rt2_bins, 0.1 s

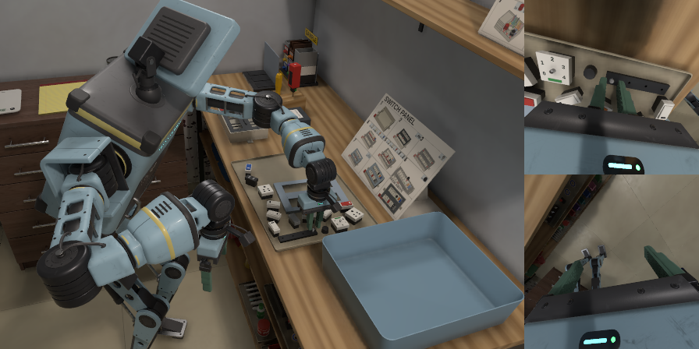R 401 -335 193, 0 0 -100, 0 -100 0, 110. L 608 49 41, 0 0 -100, -85 -52 0, 19. Base. Camera 642 -1061 1027, -15 79 -59, 98 21 4

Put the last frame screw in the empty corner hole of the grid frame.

0 128 128 128 128 128 128 0 128 128 126 128 128 128 211 128 128 128
